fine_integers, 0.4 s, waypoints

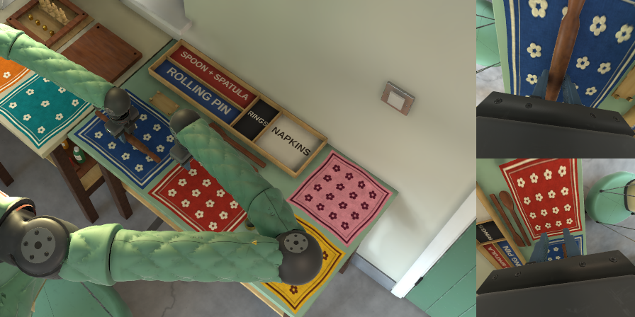R 540 -342 223, 0 0 -100, -96 26 0, 30. L 618 -46 38, 0 0 -100, 96 -26 0, 27. Base. Camera -160 -813 1809, 43 19 -88, 42 -91 0
53969,-34240,22273,-19060,24965,-34,2954,61779,-4576,3806,24957,19058,51,2725,0,0,0

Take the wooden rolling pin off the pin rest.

53983,-34258,22255,-19062,24970,-27,2954,61357,-4515,2506,24975,19049,46,2135,0,1,2
